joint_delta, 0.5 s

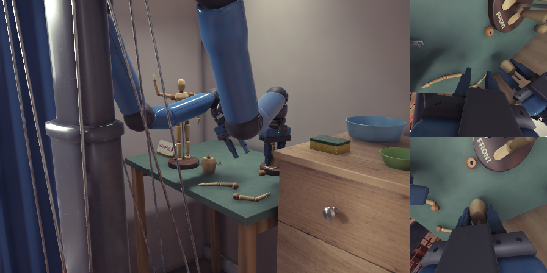R joints -13 21 80 1 -101 -42, 551 -107 87, 0 1 -100, 82 -58 -1, 38. L joints -11 15 87 31 -93 35, 519 11 105, 1 -53 -85, 34 -80 50, 34. Torso joints 705. Base. Camera -583 -714 474, 76 61 -23, 63 -78 -2

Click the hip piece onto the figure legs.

R488535504503463809462 L500500501500500500500 B500500500
